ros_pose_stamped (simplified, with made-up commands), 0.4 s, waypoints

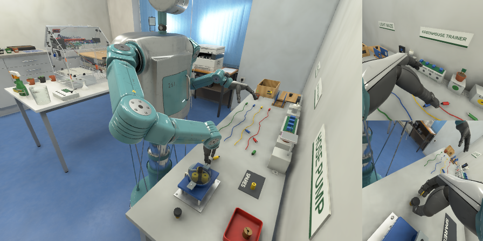R 369 -84 51, 0 0 -100, -8 100 0, 38, tips 15 20 125, 24 73 126, 7 73 125. L 396 343 202, 66 -40 -63, -59 -80 -11, 96, tips 15 12 123, 21 -106 124, 4 -106 125. Base. Camera 572 -658 575, -46 74 -49, 83 55 4
right_pose: {position: {x: 0.3691, y: -0.0843, z: 0.0510}, orientation: {x: 0.042, y: -0.999, z: 0.001, w: 0.000}}
right_gripper: {position: 0.0380}
right_thumb: {thumb_x: 0.0145, thumb_y: 0.0202, thumb_z: 0.1246}
right_index: {index_x: 0.0239, index_y: 0.0731, index_z: 0.1255}
right_middle: {middle_x: 0.0066, middle_y: 0.0733, middle_z: 0.1253}
left_pose: {position: {x: 0.3955, y: 0.3427, z: 0.2024}, orientation: {x: 0.850, y: -0.305, z: 0.422, w: 0.086}}
left_gripper: {position: 0.0960}
left_thumb: {thumb_x: 0.0151, thumb_y: 0.0119, thumb_z: 0.1231}
left_index: {index_x: 0.0212, index_y: -0.1056, index_z: 0.1243}
left_middle: {middle_x: 0.0041, middle_y: -0.1061, middle_z: 0.1253}
base: {forward: 0.0000, left: 0.0000, turn_left: 0.000}

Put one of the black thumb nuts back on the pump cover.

right_pose: {position: {x: 0.3688, y: -0.0854, z: 0.0317}, orientation: {x: 0.042, y: -0.999, z: 0.001, w: 0.000}}
right_gripper: {position: 0.0218}
right_thumb: {thumb_x: 0.0151, thumb_y: 0.0290, thumb_z: 0.1246}
right_index: {index_x: 0.0240, index_y: 0.0634, index_z: 0.1256}
right_middle: {middle_x: 0.0066, middle_y: 0.0650, middle_z: 0.1253}
left_pose: {position: {x: 0.3956, y: 0.3426, z: 0.2023}, orientation: {x: 0.850, y: -0.305, z: 0.422, w: 0.086}}
base: {forward: 0.0001, left: 0.0001, turn_left: 0.000}
